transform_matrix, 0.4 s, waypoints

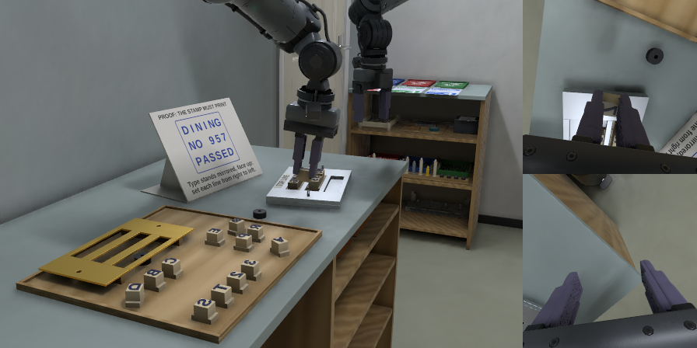R 249 -309 113, 0 0 -100, -59 -81 0, 74. L 256 156 87, 12 2 -99, 98 14 12, 20. Base. Camera -116 1145 382, 41 -87 -28, -91 -42 -1
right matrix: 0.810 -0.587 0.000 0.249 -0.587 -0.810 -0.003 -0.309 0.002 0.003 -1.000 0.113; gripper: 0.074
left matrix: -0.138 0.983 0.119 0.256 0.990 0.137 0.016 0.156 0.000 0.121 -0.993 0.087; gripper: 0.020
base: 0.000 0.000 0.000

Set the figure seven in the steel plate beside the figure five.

right matrix: 0.810 -0.587 0.000 0.249 -0.587 -0.810 -0.002 -0.309 0.001 0.002 -1.000 0.113
left matrix: -0.185 0.973 0.138 0.268 0.983 0.184 0.022 0.081 -0.004 0.140 -0.990 0.064; gripper: 0.010
